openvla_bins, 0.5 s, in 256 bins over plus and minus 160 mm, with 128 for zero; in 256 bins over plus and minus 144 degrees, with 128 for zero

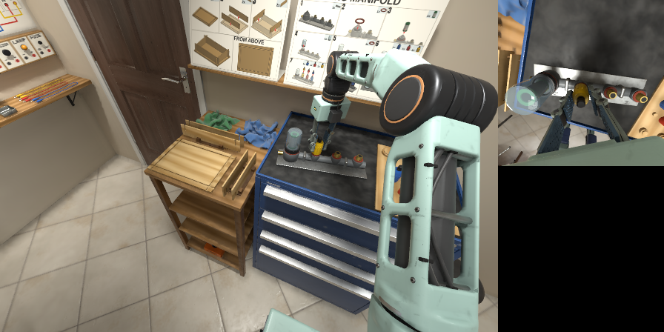R 250 -77 782, 0 69 72, 98 -13 13, 33. Base. Camera 606, 0 -69 -72

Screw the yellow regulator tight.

128 128 128 128 122 122 77 128 128 128
